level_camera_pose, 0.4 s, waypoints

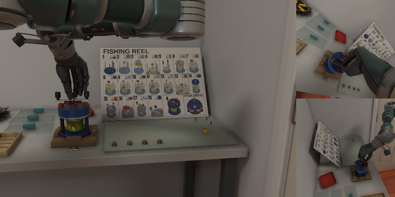R -230 203 820, 9 100 0, -2 0 100, 6, tips 16 36 124, 21 56 125, 4 59 126, -12 51 122, -27 52 109. Base. Camera 361, 0 26 97, 100 -1 0
R443551455509600500498500600006t500500500i500500500m500500500r500500500l500500500 B500500500

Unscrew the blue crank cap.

R443550455502600500498500600000t501519493i499490496m500491496r500501500
